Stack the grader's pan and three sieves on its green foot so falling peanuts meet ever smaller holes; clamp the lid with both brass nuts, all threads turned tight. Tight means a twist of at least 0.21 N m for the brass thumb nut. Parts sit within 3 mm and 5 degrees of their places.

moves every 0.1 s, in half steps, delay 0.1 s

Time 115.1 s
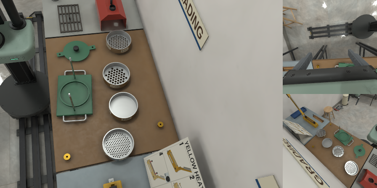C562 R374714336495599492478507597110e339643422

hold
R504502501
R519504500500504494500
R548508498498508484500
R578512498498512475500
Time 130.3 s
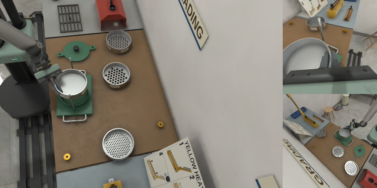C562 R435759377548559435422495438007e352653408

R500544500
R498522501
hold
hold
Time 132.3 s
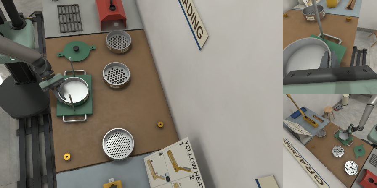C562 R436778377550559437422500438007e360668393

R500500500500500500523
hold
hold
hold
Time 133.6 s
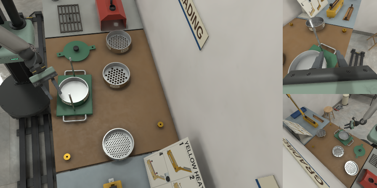C562 R432755371552559438424500436037e344650410

R523436420500494500500
R536448415500494500500
R552466414500494500500
R563480414500494500500
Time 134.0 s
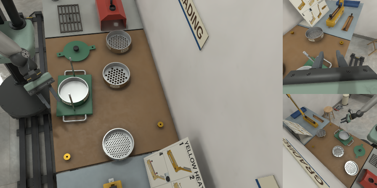C562 R437740353555559441427500432037e341647415

R569492419500494500500
R570498422499494498500
R568504427500494500500
R565504433498494501500e563544474
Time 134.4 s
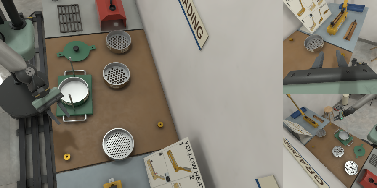C562 R451737334558559444430500428037e351654407

R572508439497494499500e540560446
R575524436500496500500
R579542442500494500500
R578560458500494500500
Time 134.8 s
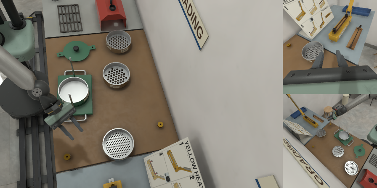C562 R466739320560559446434500425037e361667395

R575574474500494500500
R572584487500494500500
R568588493500494500500
R565586498500494500500
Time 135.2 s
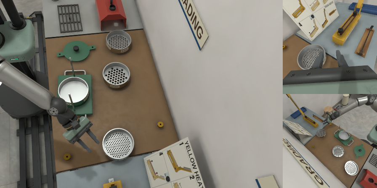C562 R483754312563559450438500422037e372689384

R552574499500496500500
R538552499
R522530501500498500500
R509514501
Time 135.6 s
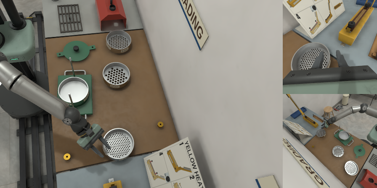C562 R495769311565559452440500420037e381708382

hold
hold
hold
hold
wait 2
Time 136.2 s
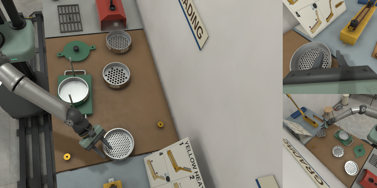C562 R496771312565559452441500419037e382710382

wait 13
R505516496
R512530492
R518542490
R519542489
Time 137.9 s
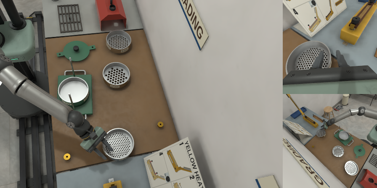C562 R497775310565559452441500419037e383714382

R516538490
R510528492
R507516495
R503510497
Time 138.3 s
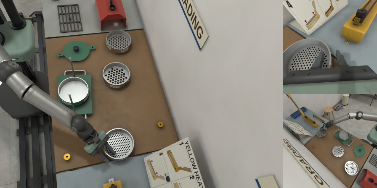C562 R500783308565559452441500419037e387726383

R501504497
hold
hold
R500498500500500500463
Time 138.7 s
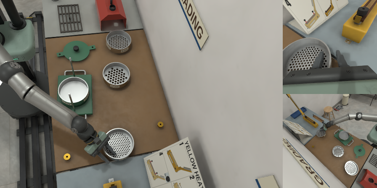C562 R501784308565559452441500419037e388728384

hold
hold
hold
R500498500
R500482500
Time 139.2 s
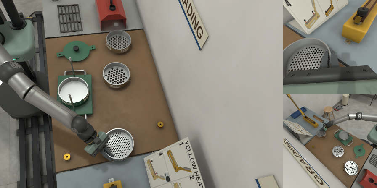C562 R501783308565559452441500419007e388728384

R500460500
R498440501
R498436501
R500444500
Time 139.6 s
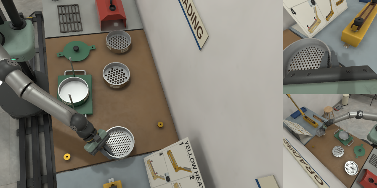C562 R501774308565559452441499419007e387723384

R501460502501500497500
R500480500
hold
hold
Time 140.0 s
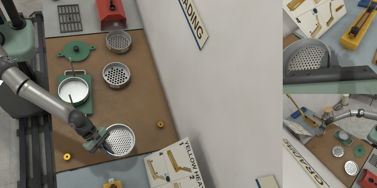C562 R500767308565559452441500419007e386719383

hold
R507484519
R515466542
R522446562
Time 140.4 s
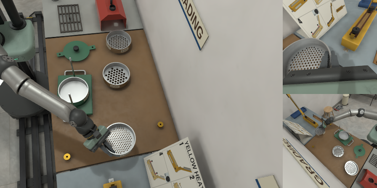C562 R502765311565558452441500419007e386717383

R526438574
R526434580501500502500
R527432582
R521432584e509430544
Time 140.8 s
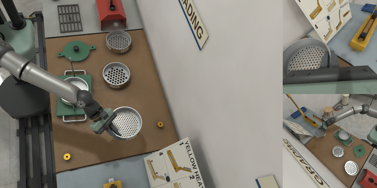C562 R508751327565559452441499419007e387702389

R514436588500500500500e501426546
R494444593
R474458594
R453472591500500500500
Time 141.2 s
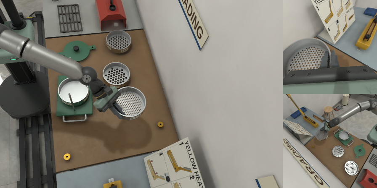C562 R509739347565559451441498420007e387685399

R437488588
R427498583501500502500
R424500580
R420504575501500502500
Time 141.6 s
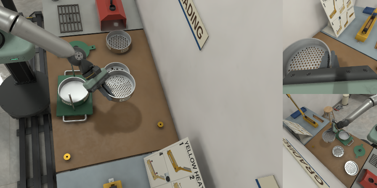C562 R495736366565558451441497419007e378665411

R414510568
R408518553501502502500
R404528534
R401538509501500502500
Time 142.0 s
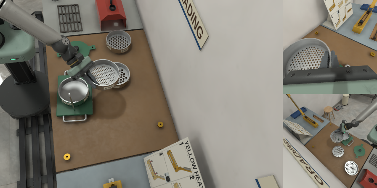C562 R476738380564559450440496420007e367652421

R401546490
R404550479500500500500
R407550476
R413554475500500500500
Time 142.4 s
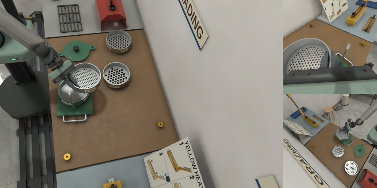C562 R454748378563559450441495420007e356649420

R426556477
R452552485
R479544495
R496530499
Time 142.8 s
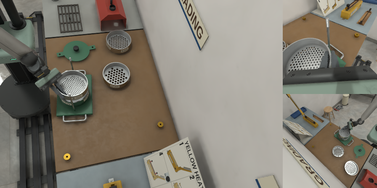C562 R440760374563559450441495420007e350652410

R498518501501500502500
R498510501
R501508502
R503506501
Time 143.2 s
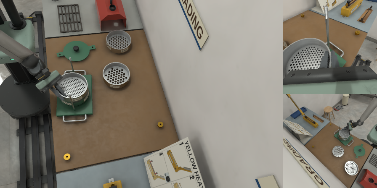C562 R440764374563559449441494420007e352655406

R503504503501500497500
R501506502503500497500
R498508501505500496500
R500510500507500495500
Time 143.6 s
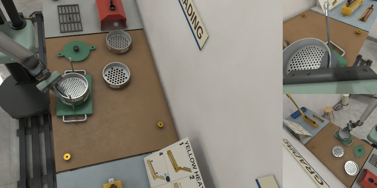C562 R440766374564559450441496420007e352656404

R500510500507500495500
hold
hold
R500500500
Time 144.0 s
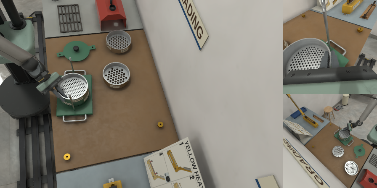C562 R440767374565559452441500420007e351658401

hold
R500502500500500500523
hold
hold
hold
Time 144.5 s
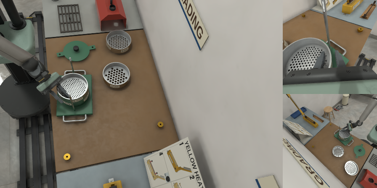C562 R440768374565559452441500420030e351658401

R498496501
R490480508
R483462517500500500508
R487442530
R500430542500498500500
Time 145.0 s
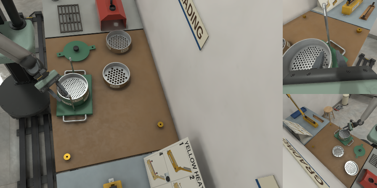C562 R438763376565559452441500420038e349654405

R526430555500494500500
R545438561501492502500
R554440564501492502500
R555440566500492500500
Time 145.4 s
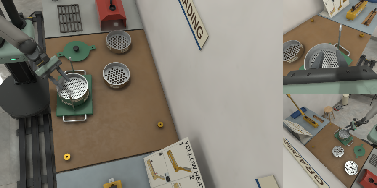C562 R443749387566559455444500417038e346644423

R558446569500490500500
R561456570500488500500
R562464574500486500500
R563474577500484500500
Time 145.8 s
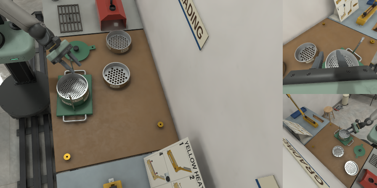C562 R456737403570560460450500413038e348641434

R566484581500480500500
R568492580501478502500
R568498580501476502500
R568504584500474500500
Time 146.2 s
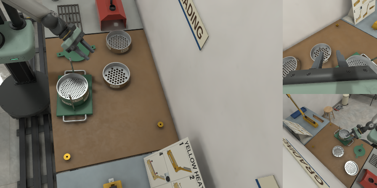C562 R471733420574560470463500407038e355643436

R565516581500474500500
R564528579500470500500
R561542576501466502500
R555554572501464502500
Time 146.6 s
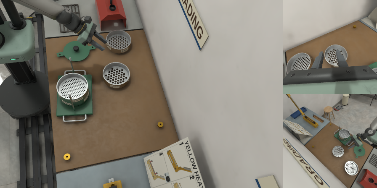C562 R486736438578561486483499401038e367649432

R549564568500462500500
R545570563500460500500
R542574559501458502500
R540576560501460502500
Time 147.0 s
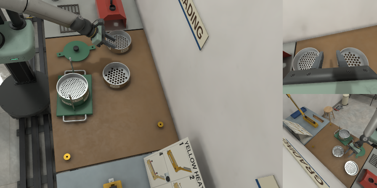C562 R498750453578562509512499401038e382662423

R539574556500462500500
R534568549502464499500
R526552538503472501500
R517534524501482502500
